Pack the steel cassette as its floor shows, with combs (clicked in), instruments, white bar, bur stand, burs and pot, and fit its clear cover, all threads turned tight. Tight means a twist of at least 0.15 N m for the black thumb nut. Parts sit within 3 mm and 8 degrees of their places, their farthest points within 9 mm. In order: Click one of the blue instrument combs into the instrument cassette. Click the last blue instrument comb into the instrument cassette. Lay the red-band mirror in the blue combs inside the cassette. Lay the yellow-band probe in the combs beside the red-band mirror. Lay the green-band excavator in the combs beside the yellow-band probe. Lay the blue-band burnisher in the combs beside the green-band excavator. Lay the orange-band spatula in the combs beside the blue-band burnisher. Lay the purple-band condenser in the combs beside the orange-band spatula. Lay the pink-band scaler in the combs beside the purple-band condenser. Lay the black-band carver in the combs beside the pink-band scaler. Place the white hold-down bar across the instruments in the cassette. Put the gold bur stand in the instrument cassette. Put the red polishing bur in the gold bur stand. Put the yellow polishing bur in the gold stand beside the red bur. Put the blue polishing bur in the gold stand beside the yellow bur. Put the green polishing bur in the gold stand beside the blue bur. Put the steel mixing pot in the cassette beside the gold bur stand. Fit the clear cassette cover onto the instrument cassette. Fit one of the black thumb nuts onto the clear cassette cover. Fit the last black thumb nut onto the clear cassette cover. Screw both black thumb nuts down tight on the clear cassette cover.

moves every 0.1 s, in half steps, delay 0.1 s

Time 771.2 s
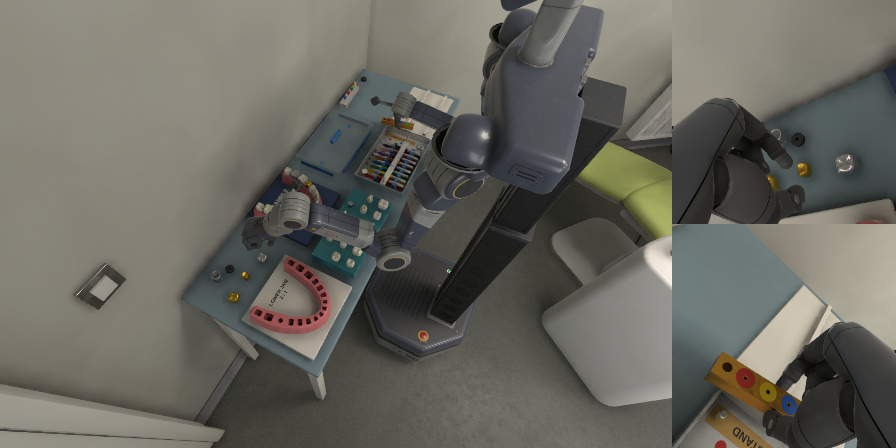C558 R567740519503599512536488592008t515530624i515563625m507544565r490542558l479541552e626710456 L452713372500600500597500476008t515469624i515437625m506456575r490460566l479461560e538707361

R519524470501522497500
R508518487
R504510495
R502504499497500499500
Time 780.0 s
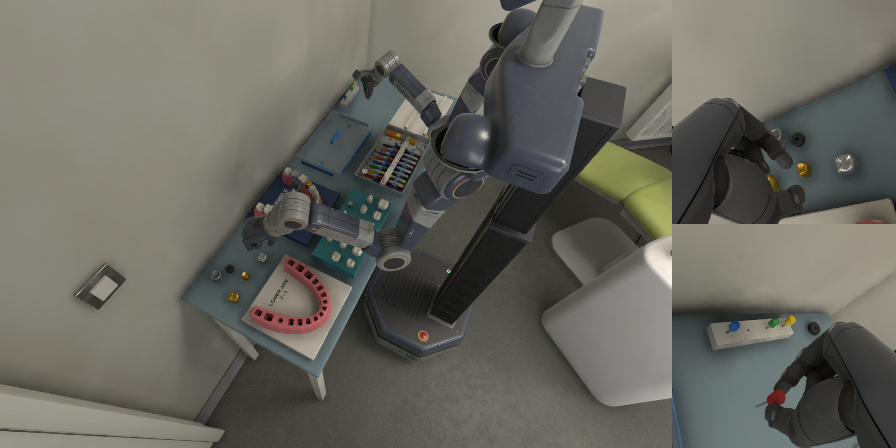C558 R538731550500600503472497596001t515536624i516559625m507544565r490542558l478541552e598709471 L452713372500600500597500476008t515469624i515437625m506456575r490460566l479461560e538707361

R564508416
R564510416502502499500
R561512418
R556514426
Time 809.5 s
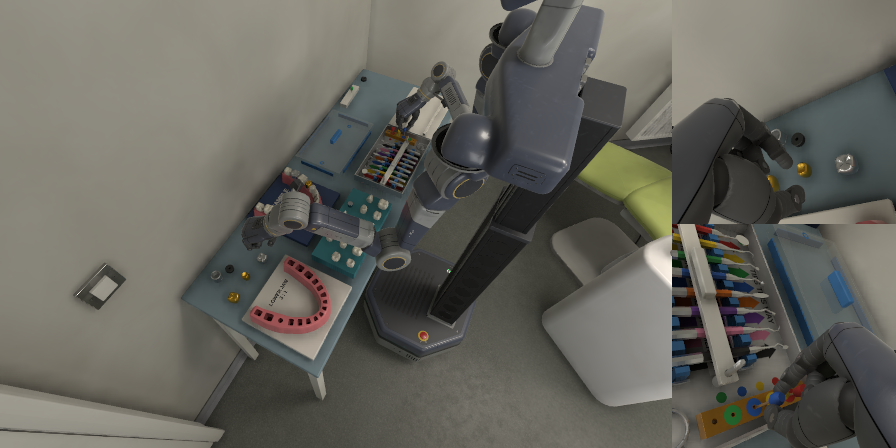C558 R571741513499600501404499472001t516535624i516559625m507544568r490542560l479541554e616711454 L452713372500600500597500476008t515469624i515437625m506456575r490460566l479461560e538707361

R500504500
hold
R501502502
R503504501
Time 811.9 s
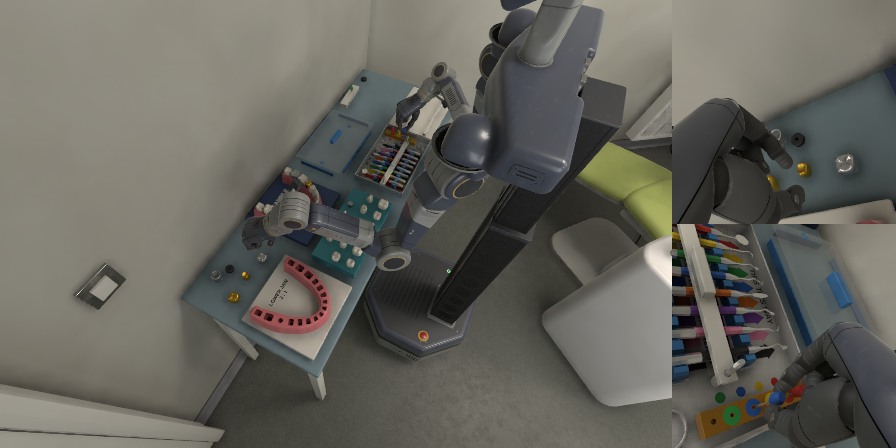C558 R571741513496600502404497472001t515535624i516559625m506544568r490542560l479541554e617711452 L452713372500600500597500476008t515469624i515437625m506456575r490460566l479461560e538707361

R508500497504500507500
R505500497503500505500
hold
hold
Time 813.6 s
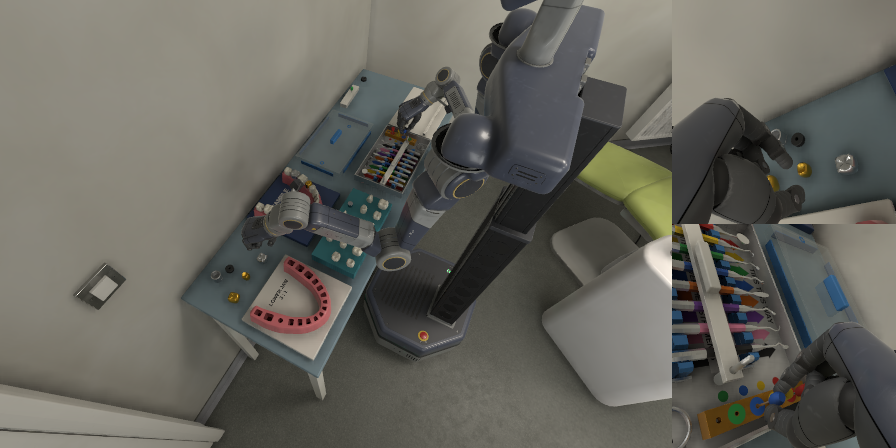C558 R572743512491599505404493472001t515535624i516559625m506544568r490542560l479541554e618711450 L452713372500600500597500476008t515469624i515437625m506456575r490460566l479461560e538707361

R504506499
R504514499t500502499i500497499
R502512499t500501500i500499500
R502508499t500499500i500501500
Rt500498500i500502500
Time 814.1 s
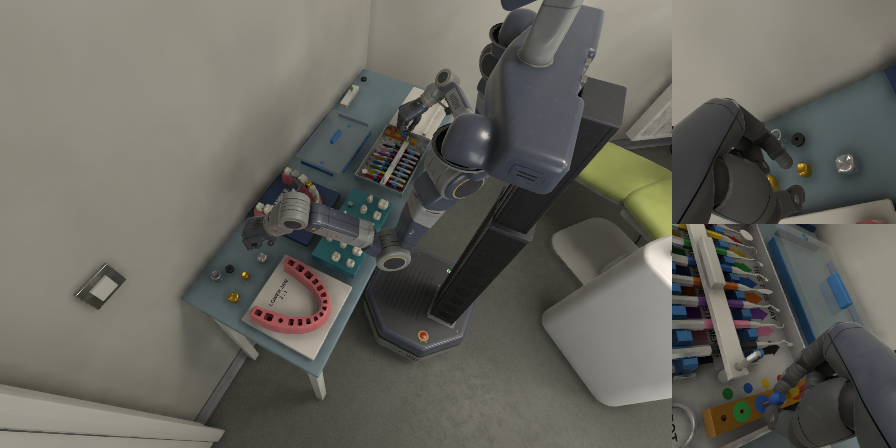C558 R572745512491599505404493472002t515534624i516559625m506544568r490542560l479541554e618710449 L452713372500600500597500476008t515469624i515437625m506456575r490460566l479461560e538707361

Rt500497500i500504500
Rt500497500
Rm500500502r500500502l500500502
Rt500498500m500499503r500498503
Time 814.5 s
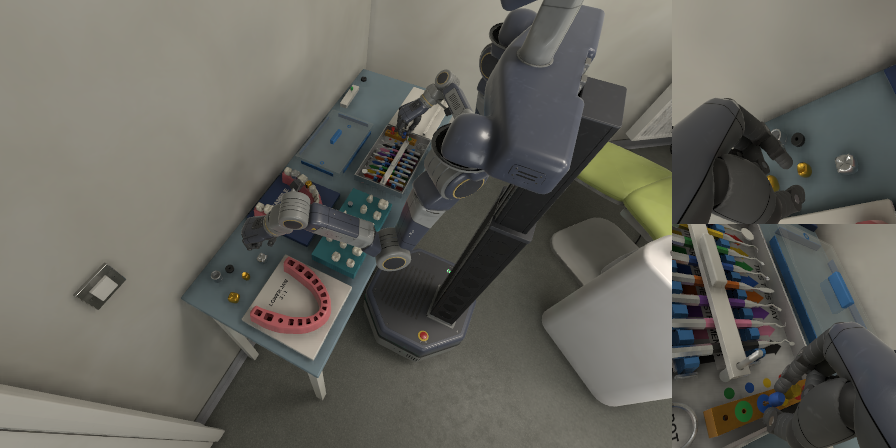C558 R572745512491599505404493472007t515532624i516562625m506544568r490542560l479541554e619710449 L452713372500600500597500476008t515469624i515437625m506456575r490460566l479461560e538707361

Ri499501500m500499504r500499504
R502490499m500499503r500499503l500500502
R501480502m500500502
R496468508499504503500m500501502r500500502l500500502
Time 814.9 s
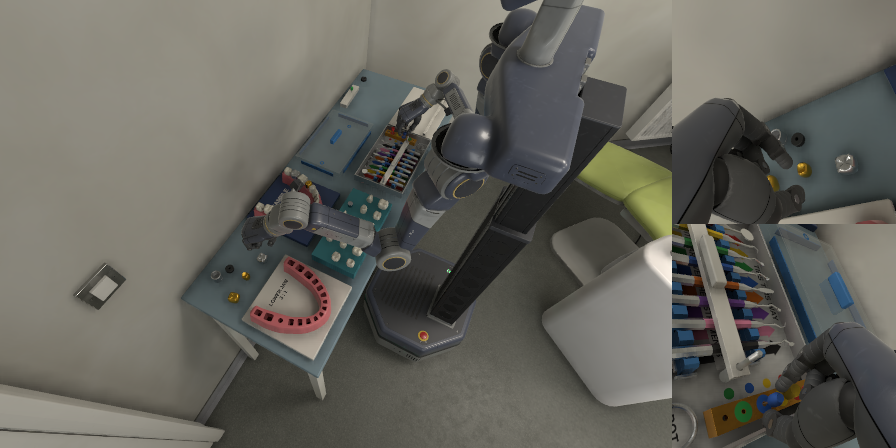C558 R572745512491599505404493472008t515530624i515564626m506543572r490541564l478540556e618710449 L452713372500600500597500476008t515469624i515437625m506456575r490460566l479461560e538707361

R490458517498508501500
R477458537497516499500l500499501
R463464556497522499500m500500501
R453472570497528499500
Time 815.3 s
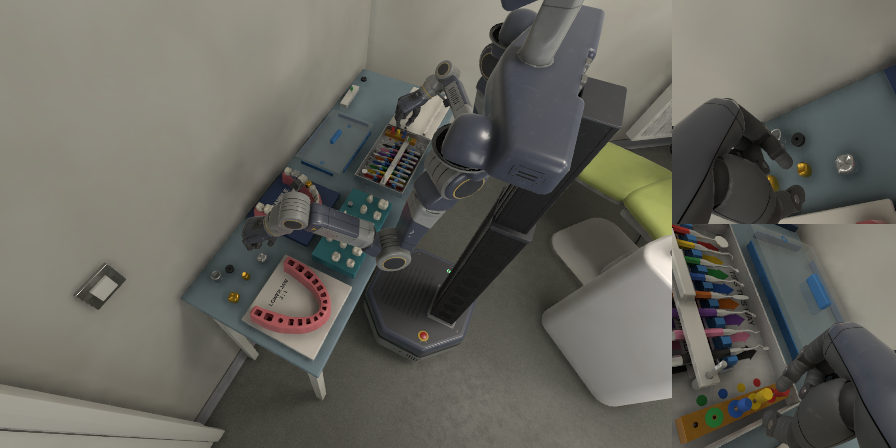C558 R569737517491599505403492478009t515530624i515564626m506544574r490540566l478540558e616711454 L452713372500600500597500476008t515469624i515437625m506456575r490460566l479461560e538707361

R447476579496534498500l501499501
R445480583496536498500
R443482584497536499500
R443484584497536499500
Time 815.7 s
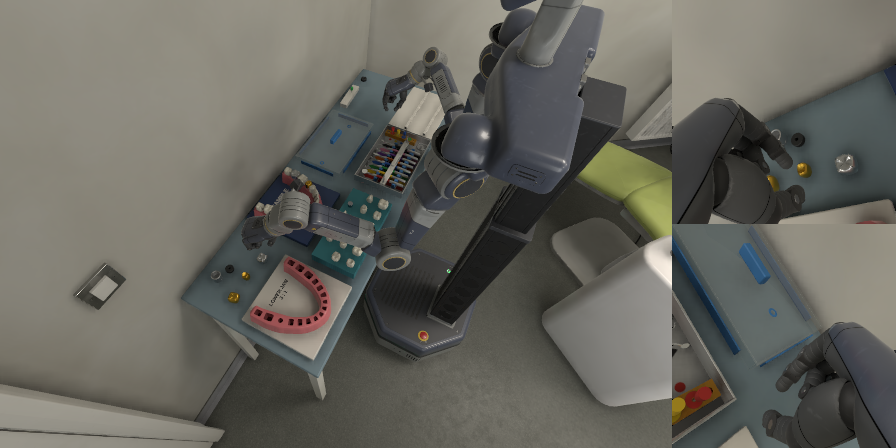C558 R557731533494600503400494503009t515530624i515564626m506544574r490540566l479539559e608711468 L452713372500600500597500476008t515469624i515437625m506456575r490460566l479461560e538707361

R445488583499536498500
R445494583499536498500
R443498584499536498500
R443502584499534498500
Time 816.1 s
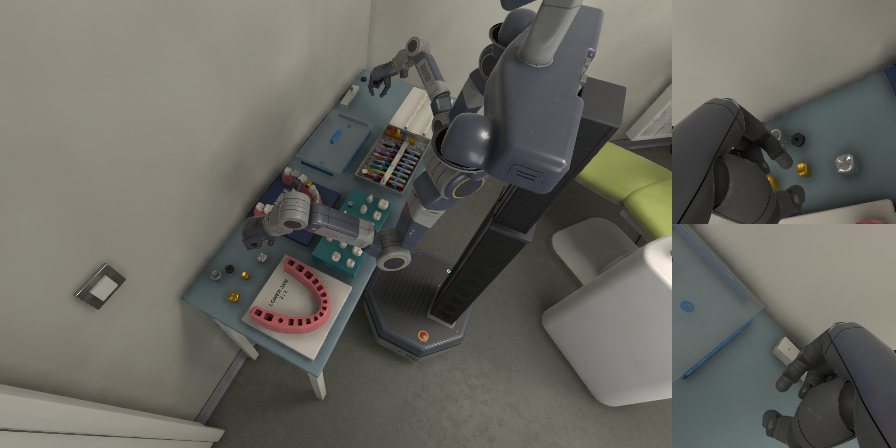C558 R545729552496600502405496530009t515530624i515564626m506544574r490540566l479539560e599707481 L452713372500600500597500476008t515469624i515437625m506456575r490460566l479461560e538707361

R446506585499534498500
R445512583499536498500
R446516580501536497500
R453520570501530497500
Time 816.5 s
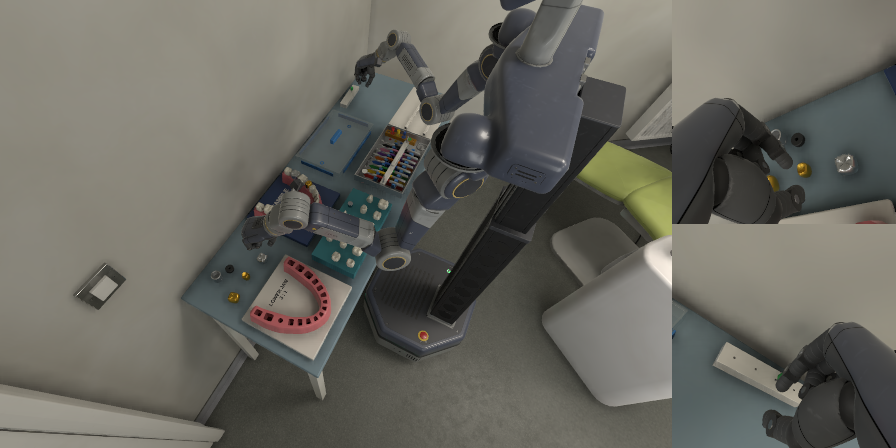C558 R532730571498600500416498554009t515530624i515564626m506544574r490540566l479539560e589700492 L452713372500600500597500476008t515469624i515437625m506456575r490460566l479461560e538707361

R465522555502524499500
R477520535502516499500
R490514517502508499500
R498508504
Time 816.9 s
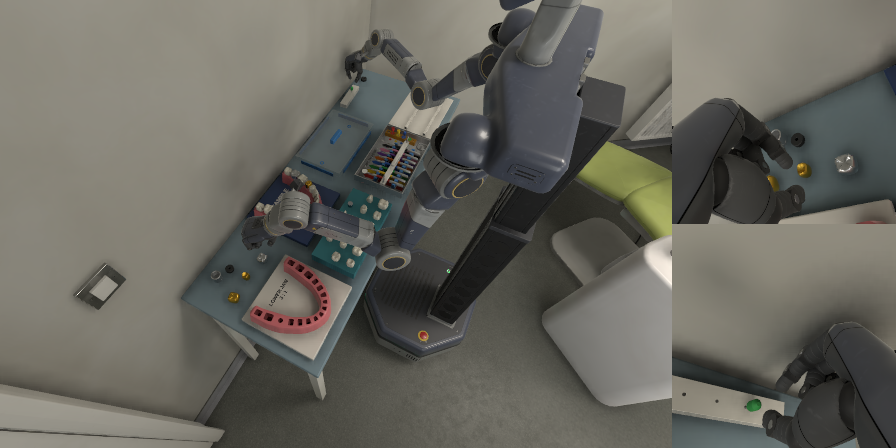C558 R523735584500600500427500569009t515530624i515564626m506544574r490540566l479539560e582691501 L452713372500600500597500476008t515469624i515437625m506456575r490460566l479461560e539707361

hold
hold
hold
R502516496
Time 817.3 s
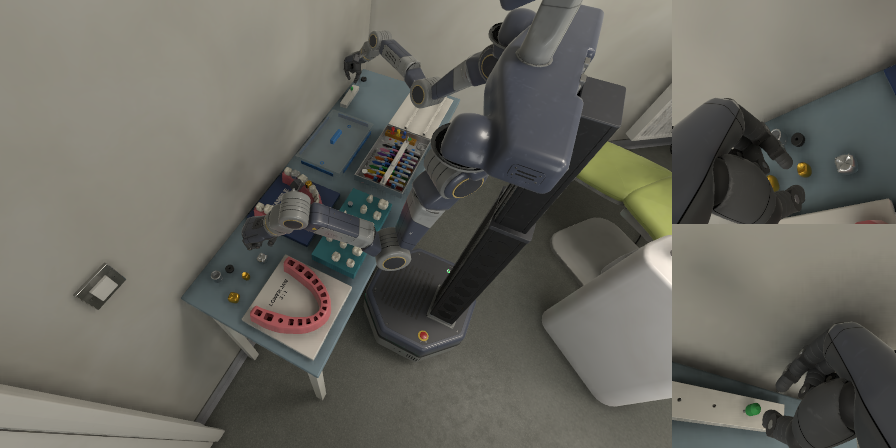C558 R523736584500600500428500569009t515530624i515564626m506544574r490540566l479539560e582691501 L452713372500600500597500476008t515469624i515437625m506456575r490460566l479461560e539707361

R502534496
R504542495
R502536496t500503500i501495500
R502524496t500504500
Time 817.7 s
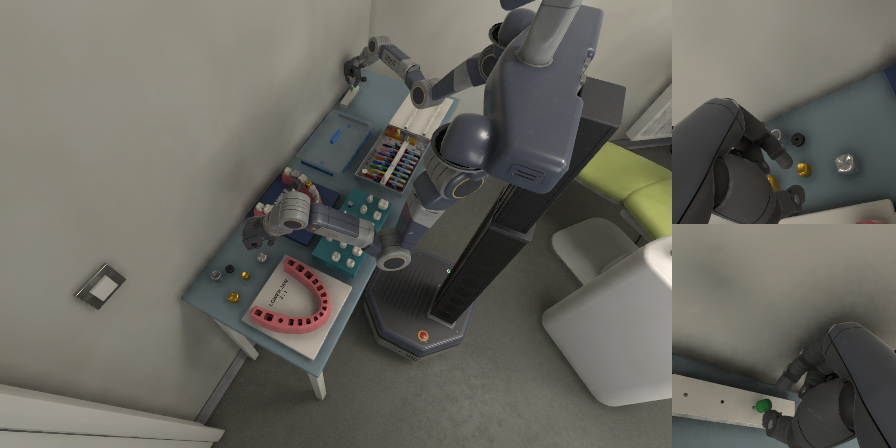C558 R523742584500600500428500569009t515530624i515564626m506544574r490540566l479539560e582692500 L452713372500600500597500476008t515469624i515437625m506456575r490460566l479461560e539707361

R502508499i501494500
R502500499t500503500
Rt500499500
Rt500504499i500495498m500500498r500500499l500500499
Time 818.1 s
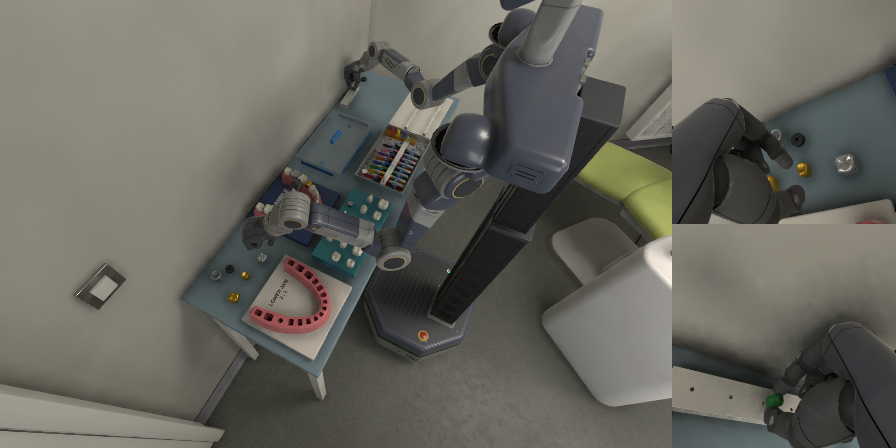C558 R523745584500600500428500569003t515533624i516559626m506544574r490540566l479539560e582692500 L452713372500600500597500476008t515469624i515437625m506456575r490460566l479461560e539707361

R502496499m500500497r500500497l500500497
R502486499m500500497
R502476499m500500497r500500497
R501470497m500500497r500501498l500501498
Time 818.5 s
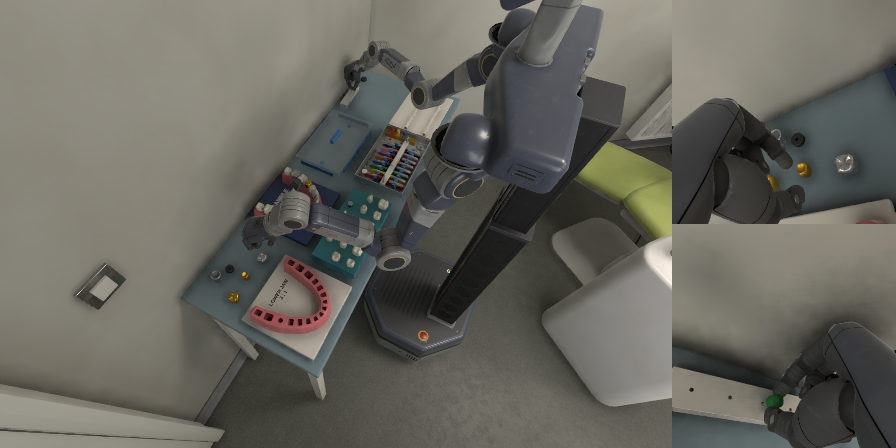C558 R523744584500600500428500569002t515533624i516557625m506544572r490540563l479539557e582692500 L452713372500600500597500476008t515469624i515437625m506456575r490460566l479461560e539707361

R502470496m500500497r500501498
R502480499
R502492499498500501500
hold
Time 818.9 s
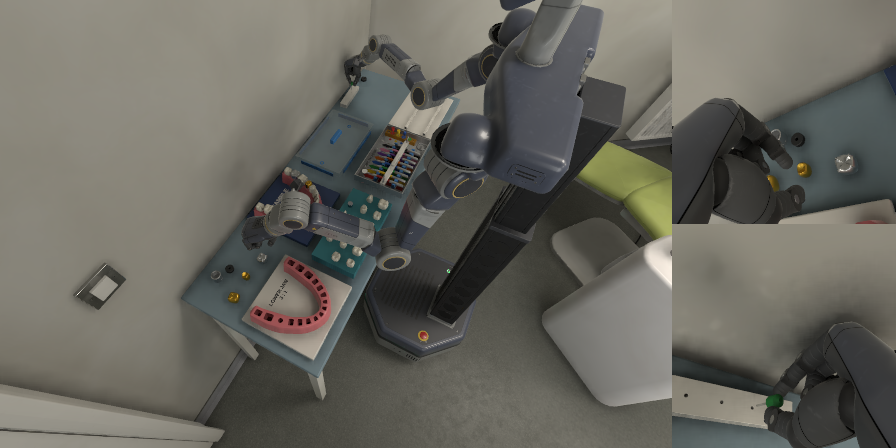C558 R523739583500600501428500569002t515533624i516557625m506544569r490541561l478540555e582692500 L452713372500600500597500476008t515469624i515437625m506456575r490460566l479461560e539707361

hold
R507494493500498500500
R514488481502494499500
R527482462502486499500
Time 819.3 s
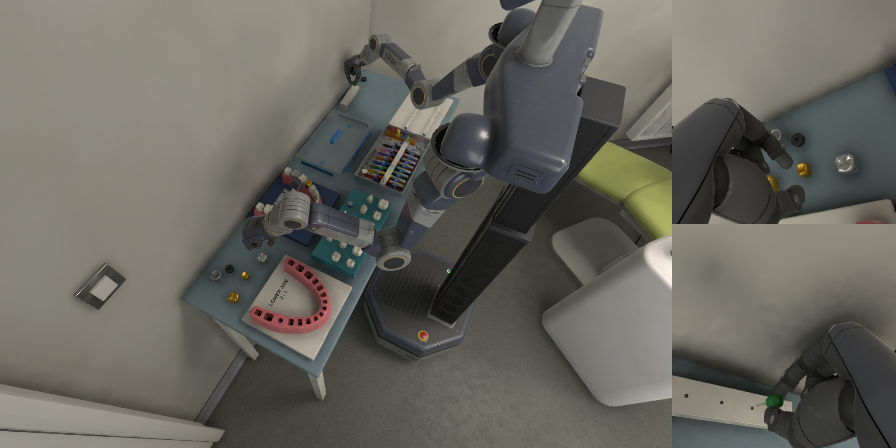C558 R523738583500600500427500569002t515533624i516557625m506544568r490541561l478540555e582692500 L452713372500600500597500476008t515469624i515437625m506456575r490460566l479461560e539707361

R541480443500478500500t501505499r500500499
R553478428500472500500m500500499l501500499
R562480417502466499500t501506498i501496499
R566484412502464499500t501506498i501495499m500500498r500501498l500501498
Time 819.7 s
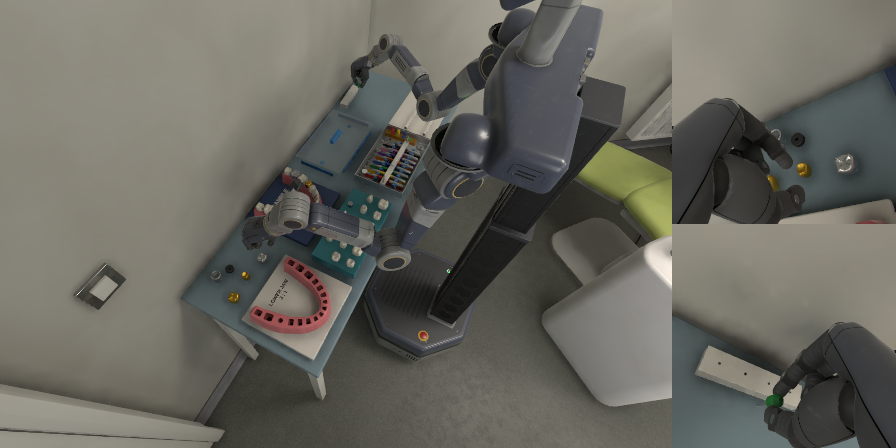C558 R531734572500600501418499557001t515534624i516557625m506544568r490541561l479540555e589700492 L452713372500600500597500476008t515469624i515437625m506456575r490460566l479461560e539707361

R565486410501464497500t501506498i501494498m500500498
R565488410501464497500m500500498r500501498
R565490410499464498500m500500498
R568492411499464498500
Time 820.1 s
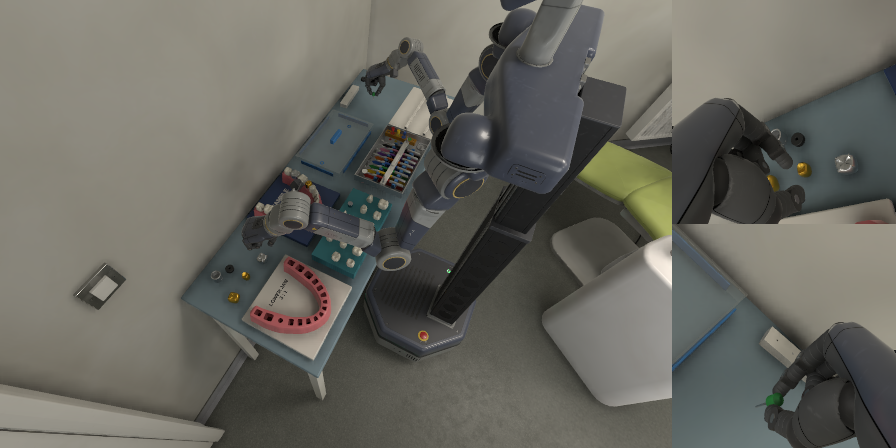C558 R545731553501600504406500533001t515535624i516557625m506544566r490542559l478541553e599707480 L452713372500600500597500476008t515469624i515437625m506456575r490460566l479461560e538707361

R568494411499464496500
R568496411499464496500
R567496409499464498500
R565496410499464498500
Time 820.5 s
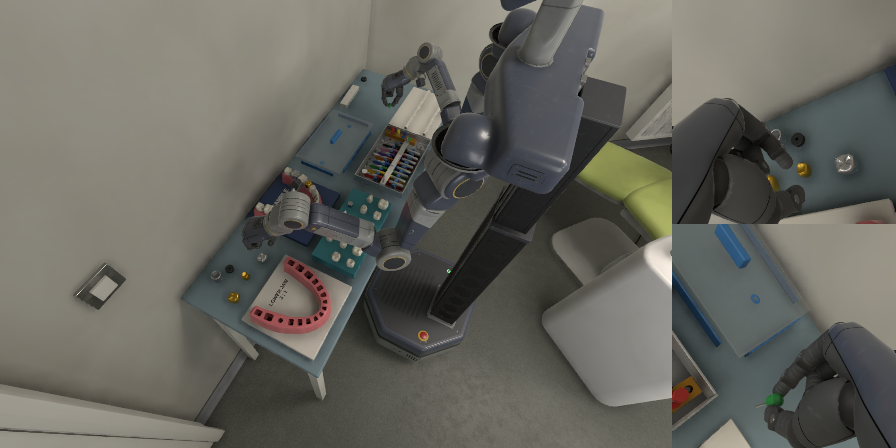C558 R559730533502600505400502507001t515535624i516557625m507544565r490542558l478541553e608711468 L452713372500600500597500476008t515469624i515437625m506456575r490460566l479461560e538707361

R564500413499464496500
R558510425499468496500
R548524439499474498500
R532538459499484498500
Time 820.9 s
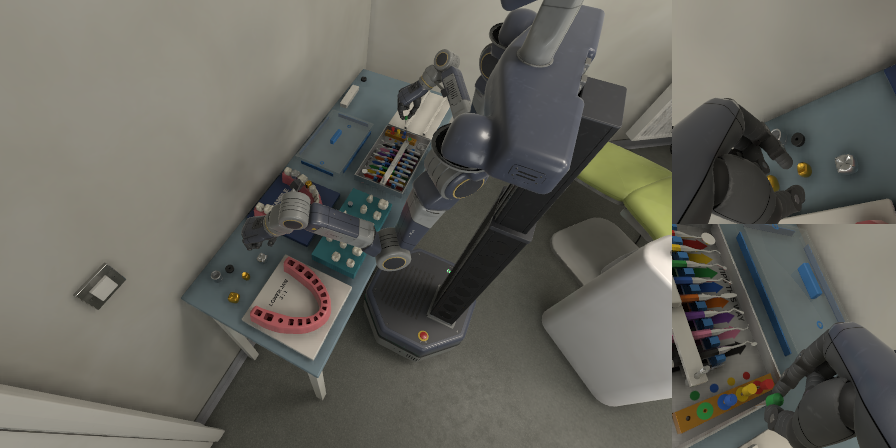C558 R572730515502600506402504481001t515535624i516557625m507544565r490542558l478541553e615711456 L452713372500600500597500476008t515469624i515437625m506456575r490460566l479461560e538707361

R519544478499492498500
R509538492
R503526498
R501512502
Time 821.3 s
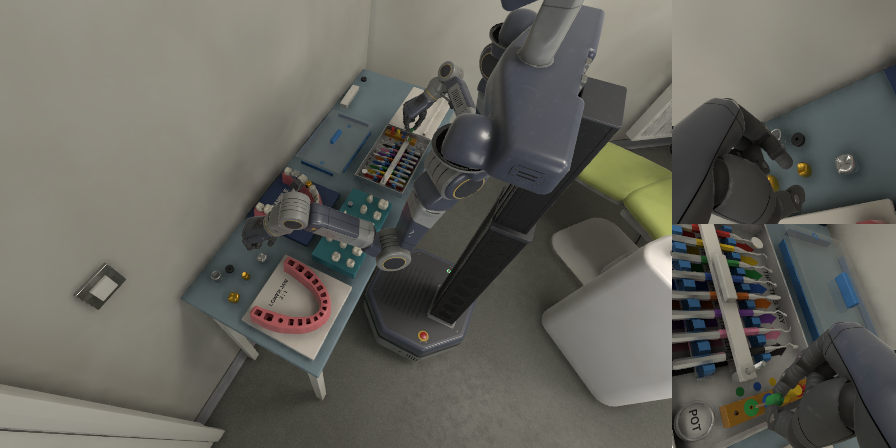C558 R577738509503600506404504473001t515535624i516557625m507544565r490542558l478541553e619710448 L452713372500600500597500476008t515469624i515437625m506456575r490460566l479461560e538707361

hold
R502500499
hold
hold
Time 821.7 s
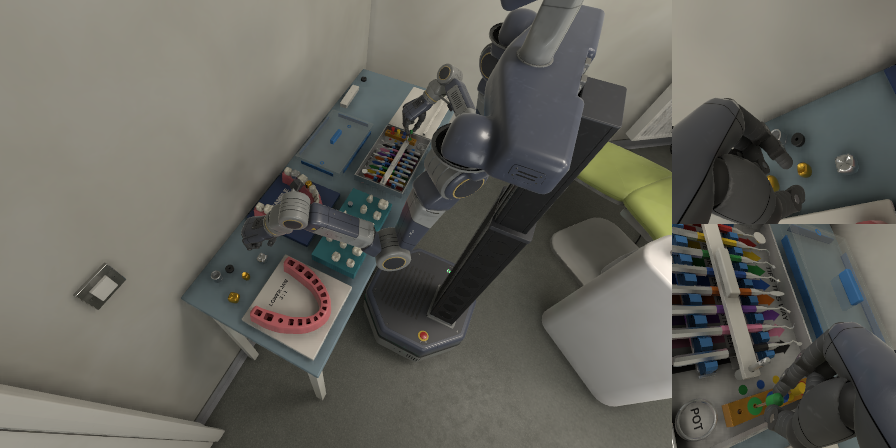C558 R577740509503600506404504473001t515535624i516557625m507544565r490542558l478541553e619710448 L452713372500600500597500476008t515469624i515437625m506456575r490460566l479461560e538707361

hold
R500500500
R500502500
hold
hold
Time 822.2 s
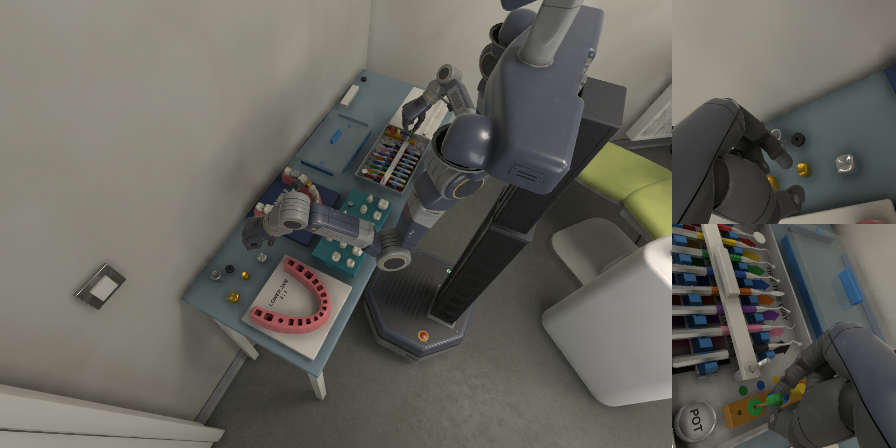C558 R577740509503600506404504473001t515535624i516557625m507544565r490542558l478541553e619710448 L452713372500600500597500476008t515469624i515437625m506456575r490460566l479461560e538707361

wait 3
R503502501
R503504501
hold
R500502500
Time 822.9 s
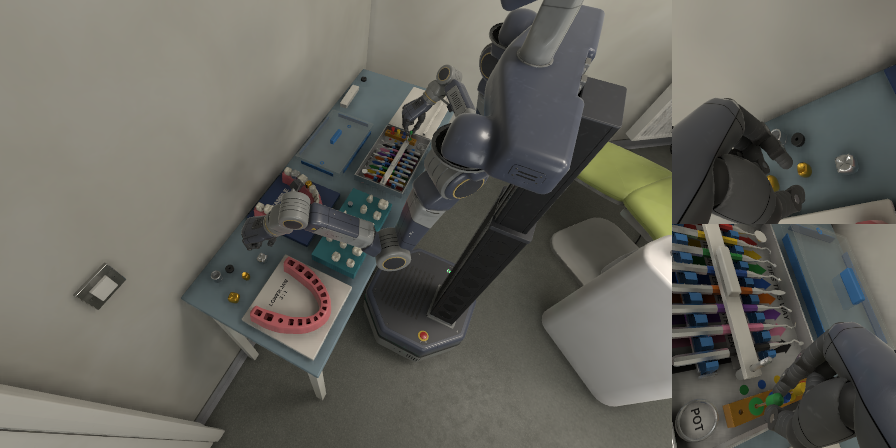C558 R577741509503600506404504473001t515535624i516557625m507544565r490542558l478541553e619710448 L452713372500600500597500476008t515469624i515437625m506456575r490460566l479461560e538707361

R500502500t500506498r499500499l500500499
R500504500
R502504499
R502504499
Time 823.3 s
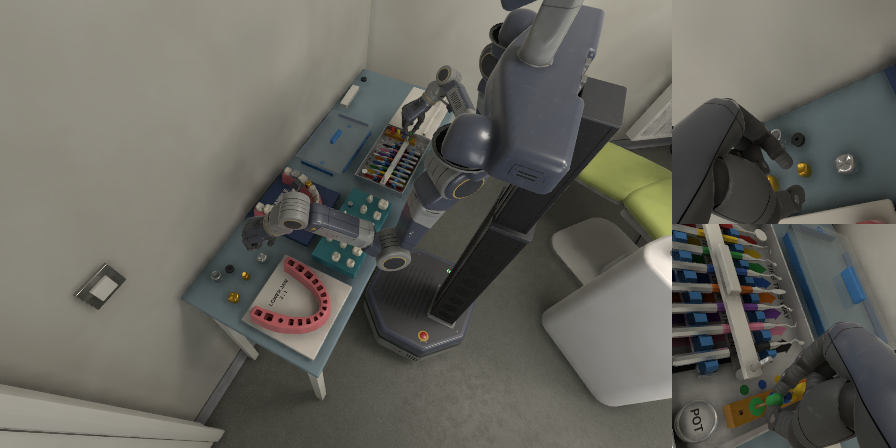C558 R576742509503600506404504473001t515535623i516557625m507544565r490542557l478541552e619710448 L452713372500600500597500476008t515469624i515437625m506456575r490460566l479461560e538707361

hold
hold
R503500501
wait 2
R502506499
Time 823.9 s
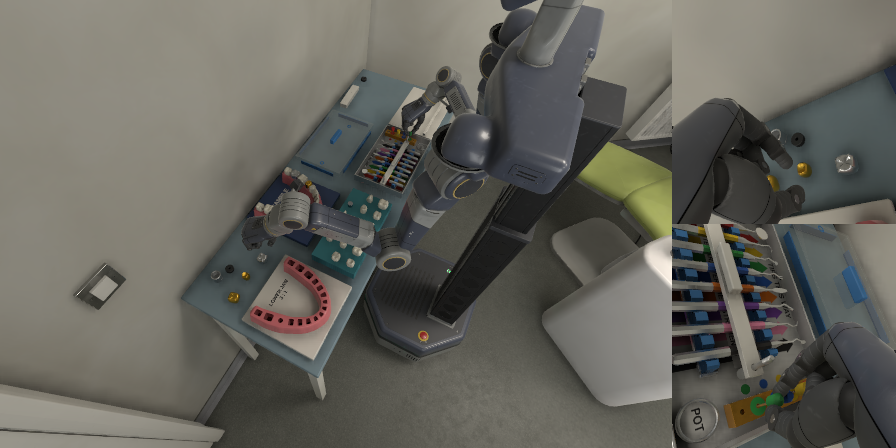C558 R576742509503600506404504473001t515535623i516557625m507544565r490542557l478541552e620710447 L452713372500600500597500476008t515469624i515437625m506456575r490460566l479461560e538707361

R503514498t500505499i501496499
R503514498t500502500i500499500
R503508501t500499500i500501500
Rt500498500i499502500
